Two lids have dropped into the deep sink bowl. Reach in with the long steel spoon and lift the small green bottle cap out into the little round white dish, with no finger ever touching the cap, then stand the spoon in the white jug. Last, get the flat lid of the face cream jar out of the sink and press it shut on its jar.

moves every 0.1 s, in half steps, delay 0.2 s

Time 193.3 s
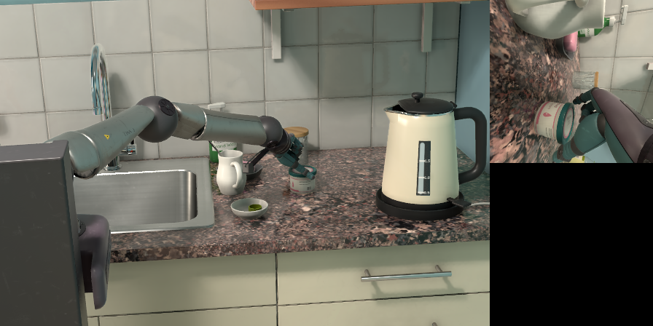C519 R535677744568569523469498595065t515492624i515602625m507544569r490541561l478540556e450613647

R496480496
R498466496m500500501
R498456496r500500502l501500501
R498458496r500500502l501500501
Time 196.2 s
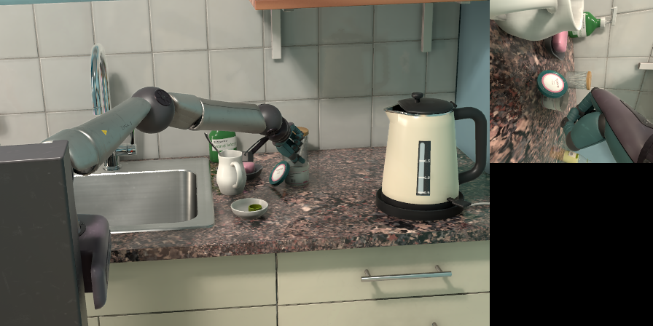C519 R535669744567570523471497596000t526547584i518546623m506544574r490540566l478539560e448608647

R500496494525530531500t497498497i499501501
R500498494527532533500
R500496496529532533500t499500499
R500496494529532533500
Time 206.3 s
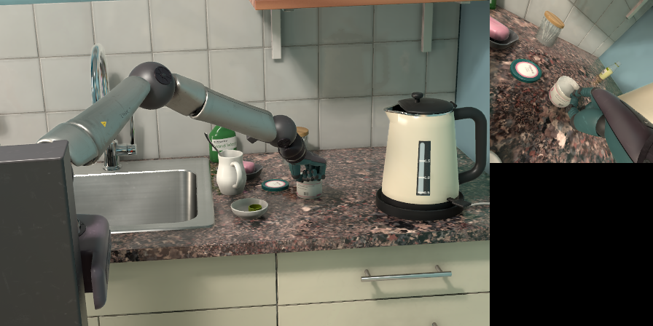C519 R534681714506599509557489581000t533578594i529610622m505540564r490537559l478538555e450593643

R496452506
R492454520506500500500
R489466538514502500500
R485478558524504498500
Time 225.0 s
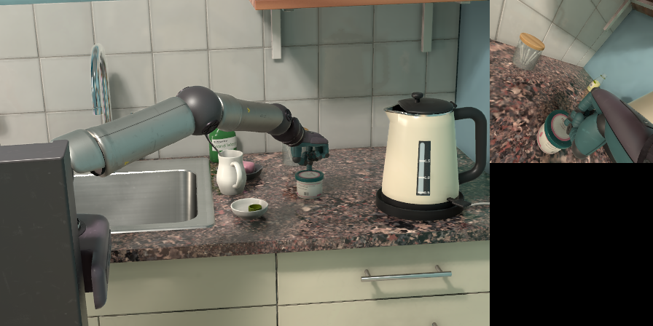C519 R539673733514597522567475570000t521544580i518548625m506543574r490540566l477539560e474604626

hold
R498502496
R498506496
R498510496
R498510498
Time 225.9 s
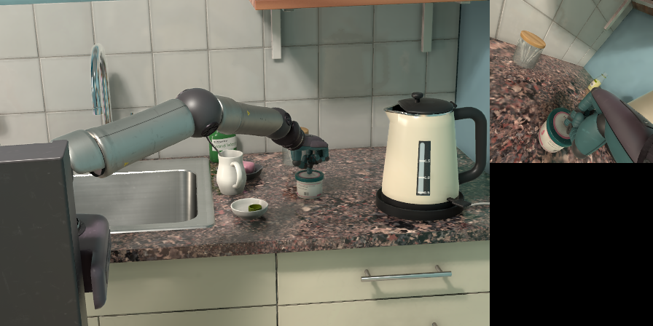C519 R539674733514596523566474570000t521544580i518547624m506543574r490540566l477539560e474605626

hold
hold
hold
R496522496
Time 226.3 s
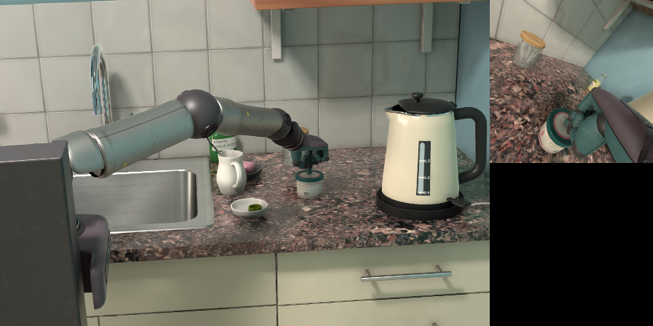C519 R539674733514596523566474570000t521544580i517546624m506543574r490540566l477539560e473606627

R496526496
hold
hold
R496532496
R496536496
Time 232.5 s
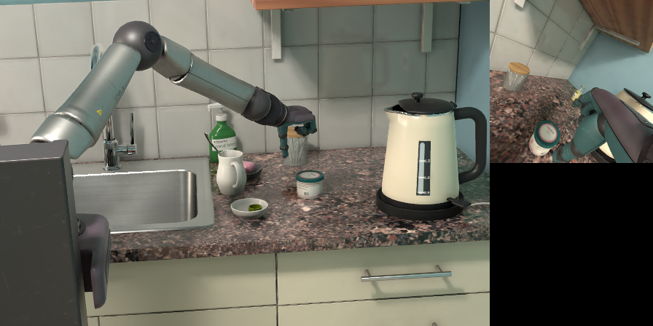C519 R532652724521590538574460554062t515493624i515597626m506544574r490540566l479539560e445574637

R514530516525558533500
R514530516525558533500
R514530514525558533500
R514532514525558533500
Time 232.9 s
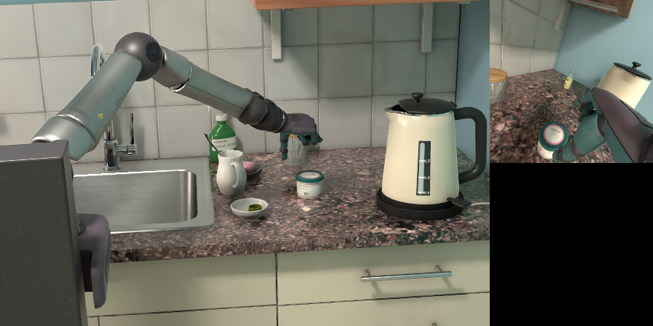C519 R535657728517588544593471522062t515493624i515597626m506544574r490540566l479539560e445581641

R514532514523558532500
R514530514523556530500
R510534510520544524500
R506538506514530516500
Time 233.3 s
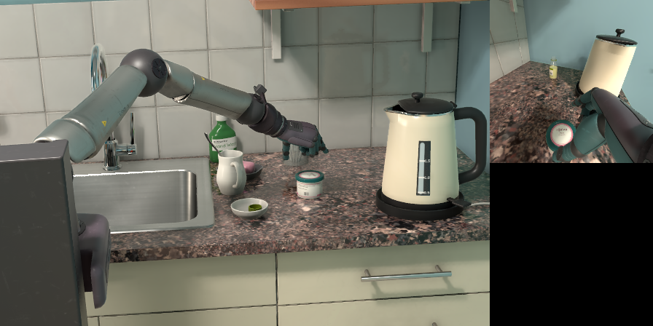C519 R537662731517584551598489485062t515493624i515597626m506544574r490540566l479539560e447592644

R502542502508516508500
R498540500
R498530498
R498514498500500500500
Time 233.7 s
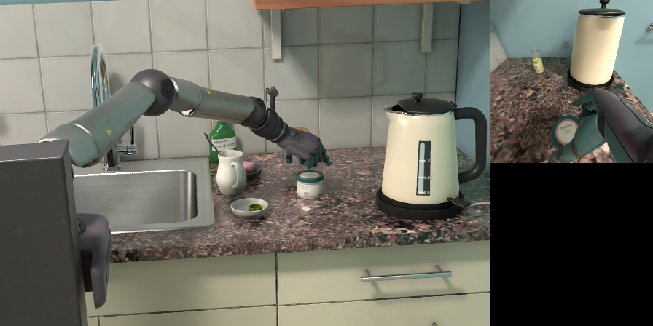C519 R539669733519582554595500468062t515493624i515597626m506544574r490540566l479539560e449601646

R498504498
hold
hold
hold
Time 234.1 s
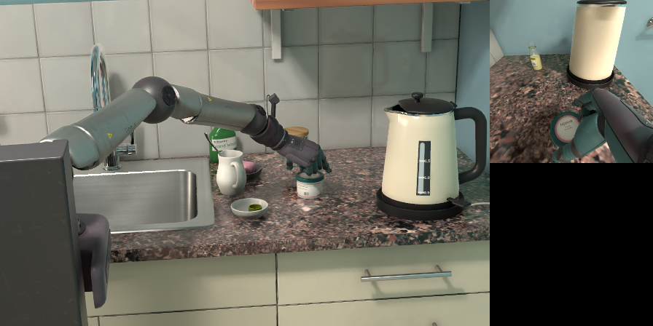C519 R539672733519582554595500467062t515493624i515597626m506544574r490540566l479539560e450602646

R498508498
R498518498
R498528498
R498526498
R496520496
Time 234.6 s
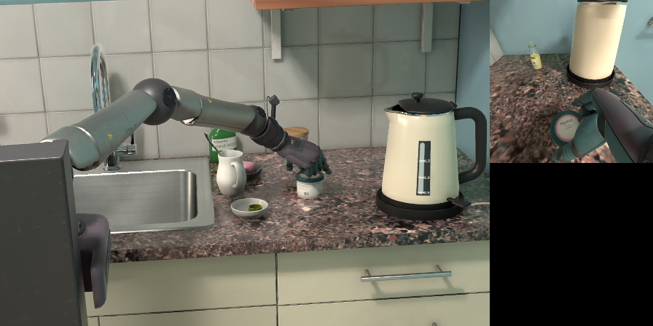C519 R539674733519582554595500468062t515493624i515597626m506544574r490540566l479539560e450604646

hold
hold
hold
hold
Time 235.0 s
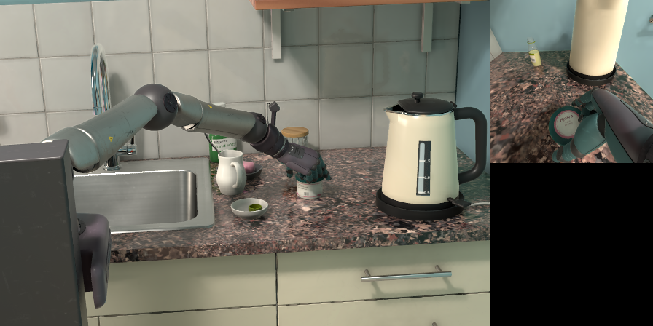C519 R539678733519582554595500468062t515493624i515597626m506544574r490540566l479539560e450606646

Rt500507500i500501499
Ri500501499
hold
Rt500506500
Rt500507500
Rt500502500i500506498
Rt500508501i500498500m500500499r500500499l500500499
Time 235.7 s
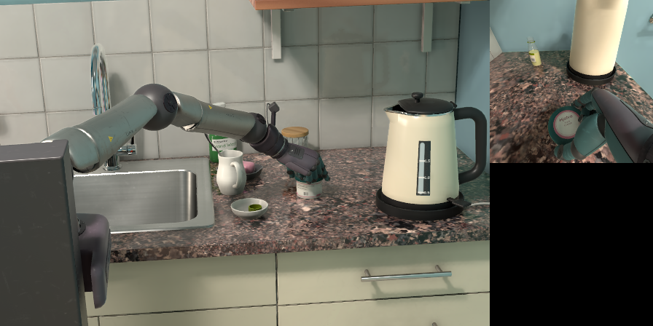C519 R539678733519582554595500468053t515501624i515594627m506544574r490540566l479539560e450606646

Rt500515501i500489502m500500497r500500497l500500497
Rt501521500i500483502l501500497
Rm500500497r500500497
Rt501520499m500500497r500500497l501501497
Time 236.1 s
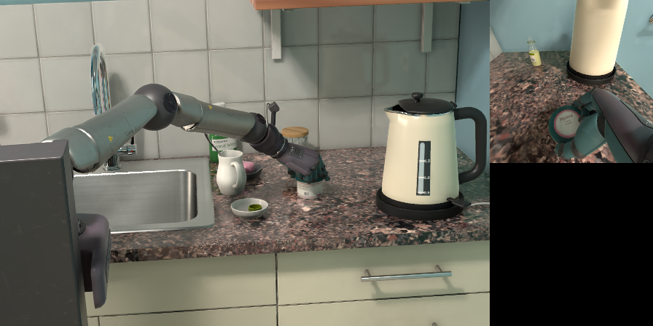C519 R539678733519582554595500468049t515504625i515592627m506544572r490540564l479539557e450606646

Rm500500497
Rm500500497r500500497l500500498
Ri501484501m501500497r500501497l500500498
hold
Rm500500497r500501498l500501498
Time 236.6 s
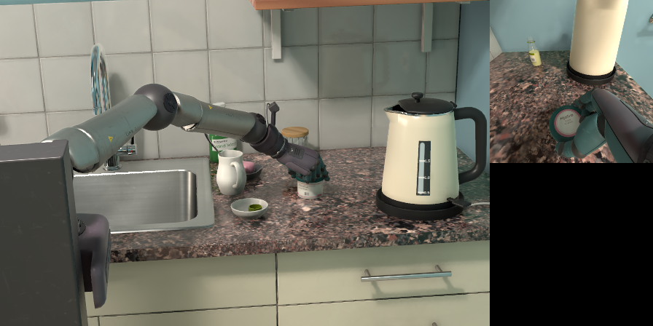C519 R539678733519582554595500468048t516505625i515593627m506544567r490540559l479540554e450606646

hold
Rm500501497r500501498
hold
Rt500518499l500501499
Rr499501499
hold
R498496498
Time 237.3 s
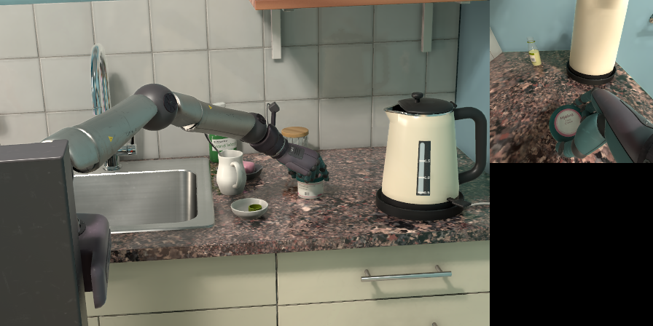C519 R539678733518582554595500468048t515505625i515592627m507545563r490542556l478542551e450606646

R498488498
R498480498
R498478496
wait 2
R498496498
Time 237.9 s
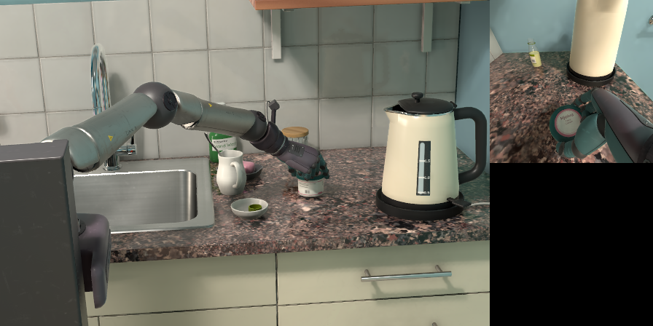C519 R539676733519582554595500468048t515505625i515592627m507545563r490542556l478542551e450604646

hold
hold
R498496498500492500500
R496496500500484500500
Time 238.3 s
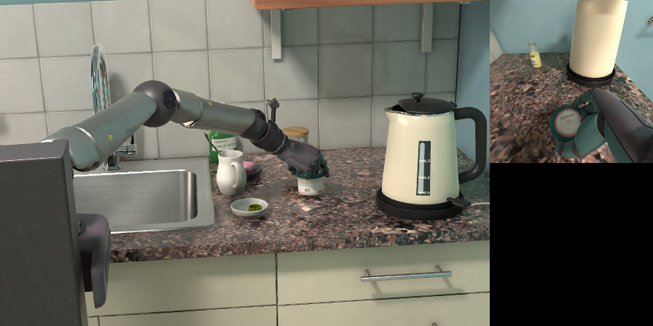C519 R539675733519582554595500468048t515505625i515592627m507545563r490542556l478542551e450604646

R496496502500472500500
R494498504500464500500
R496496504500460500500e543478467
R494498504500458500500
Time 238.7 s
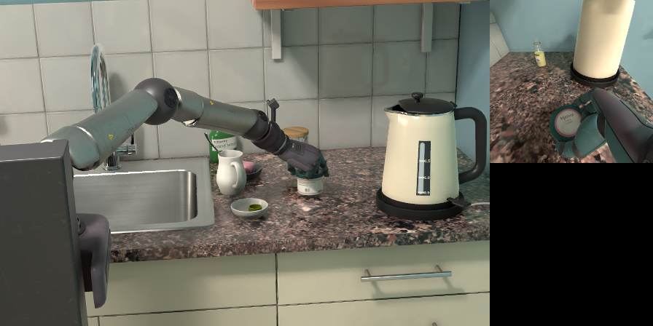C519 R538675733513582556597500478048t515505625i515592627m507545563r490542556l478542551e452601644

R494496504502458500500
R494494506502458500500
R494496506502458500500
R494496506500458500500
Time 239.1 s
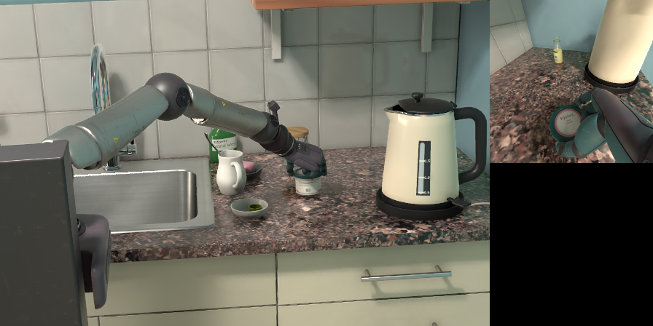C519 R537676735499582557600501502048t515505625i515592627m507545563r490542556l478542551e461599637

R496496506502460500500
R496494504502464498500t502518499r500501500
R498496502502472498500
R498500500500482498500
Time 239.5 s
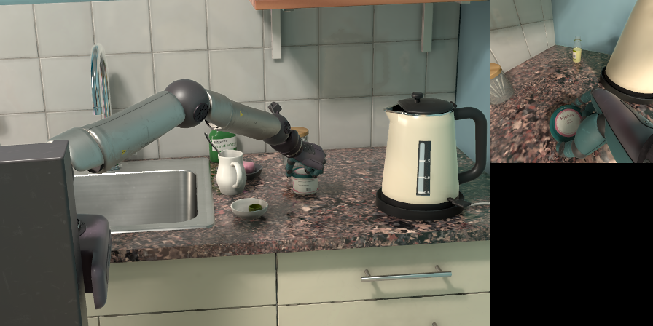C519 R536676736485582555597501525048t515505625i515592627m507545563r490542556l478542551e471604629

R498506498500490500500
R496510498
hold
hold
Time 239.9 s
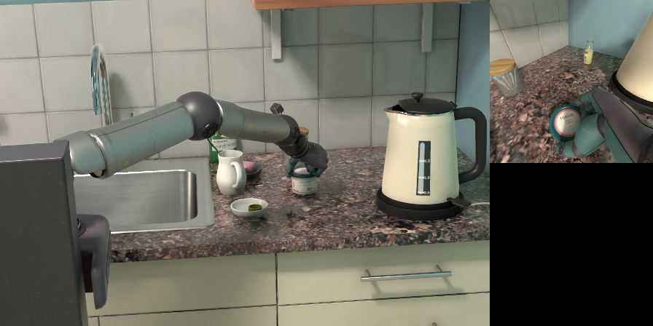C519 R535676737480582553594500535048t515505625i515592627m507545563r490543556l478542551e473608627

hold
hold
hold
hold
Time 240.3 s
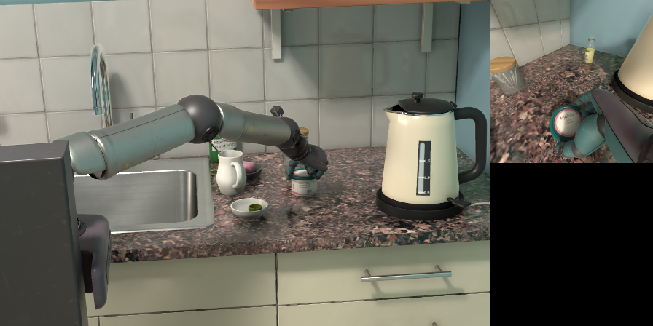C519 R535678737479582553593500536048t515505625i515592627m507545563r490543556l478542551e473608627

hold
R498498498t502516500i500486502
Rt501507500i500494501
Rt500499500i500499500
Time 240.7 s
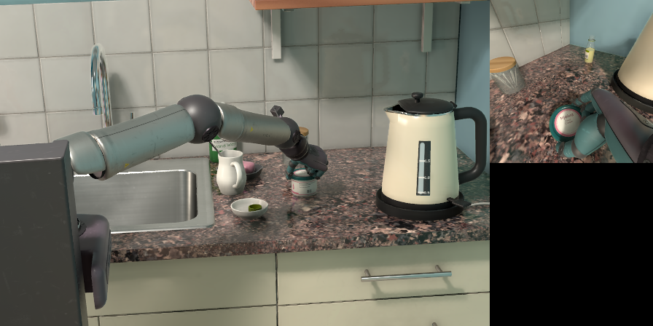C519 R535678737479582553593500536048t515505625i515592627m507545563r490543556l478542551e473608627

Rt499498500i500501500
Rt500498500i500505499
Rt500487499i500510498m500499504r500499502l500499502
Rt500485498i500511497m500498507r500500504l500499503
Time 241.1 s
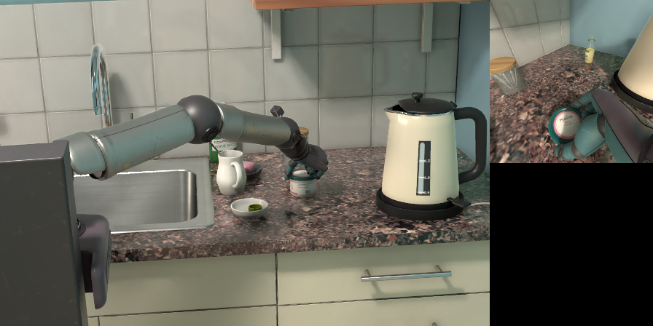C519 R535678737479582553593500536053t515500624i515593627m507545563r490543556l478542551e473609627

Rt500490498m500498507r500499504l501497504
Rm500500506r500497504l501499505
Rm500501505r500498504
Rr500498504l500500503
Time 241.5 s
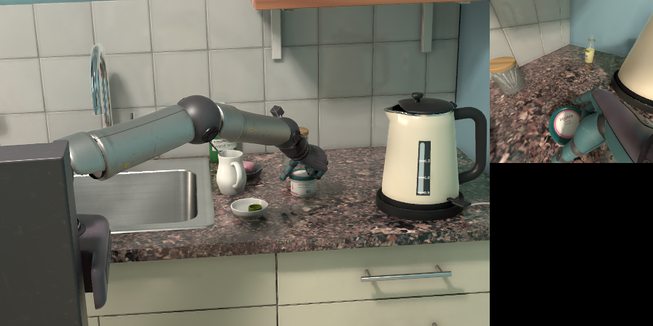C519 R535678737479582553593500536071t515487623i515604624m507543570r490542560l478539555e473609627

Ri500501500r500500502
Rr500500502l500500502
Rl501500501
Rr500500502
hold
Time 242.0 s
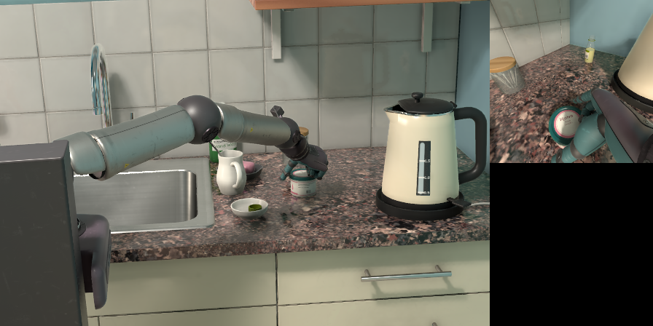C519 R535678737479582553593500536071t515487623i515604624m507544574r490540566l479539559e473609627

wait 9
R498482496
R498464496
R496442494
R490432488
R482422476
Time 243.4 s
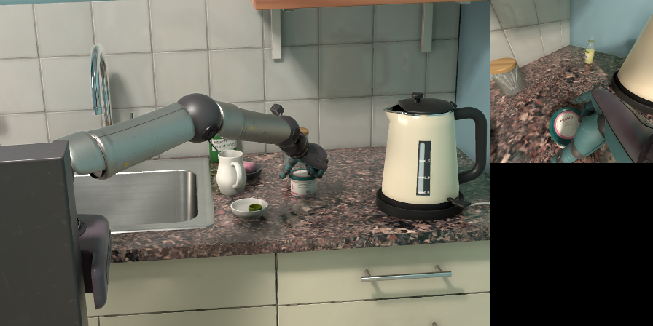C519 R535674737479582554593500536071t515487623i515604624m507544574r490540566l479539559e473605627

R471420461
R463418451
R459422445
R465432451
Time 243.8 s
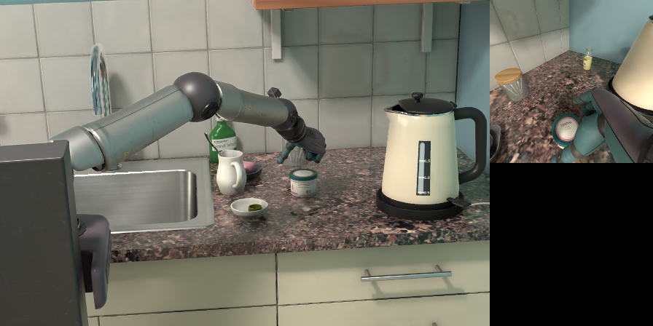C519 R532662733479582554593500536071t515487623i515604624m507544574r490540566l479539559e472588622

R471448461
R480466476
hold
hold
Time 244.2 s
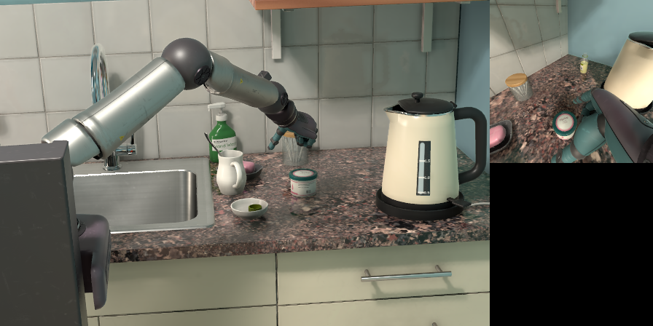C519 R527651726480582554593500535071t515487623i515604624m507544574r490540566l479539559e469575616

hold
hold
hold
hold
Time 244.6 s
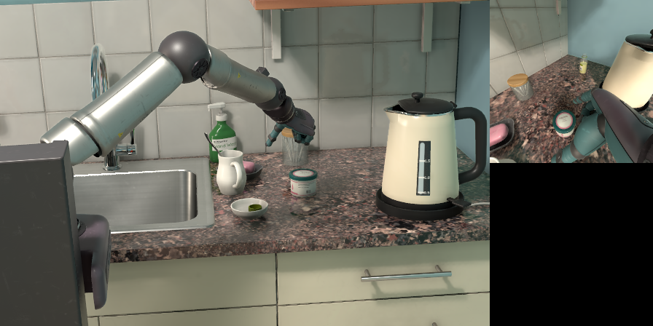C519 R526650725479582553593500536071t515487623i515604624m507544574r490540566l479539559e469574615

hold
hold
hold
R498498496
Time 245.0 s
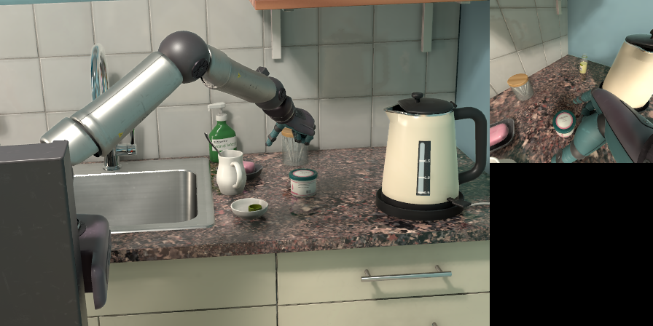C519 R526650725479582553593500536071t515487623i515604624m507544574r490540566l479539559e469574615

hold
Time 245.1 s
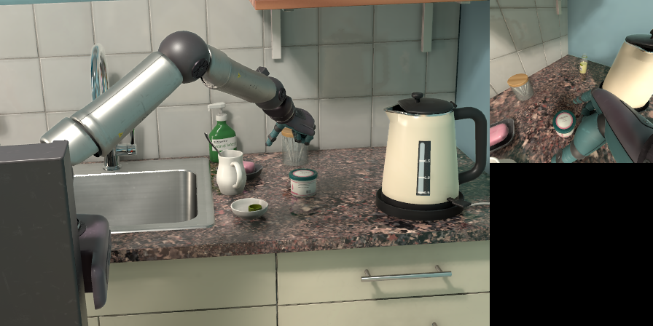C519 R526650725479582553593500536071t515487623i515604624m507544574r490540566l479539559e469574615

hold
hold
hold
hold
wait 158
done
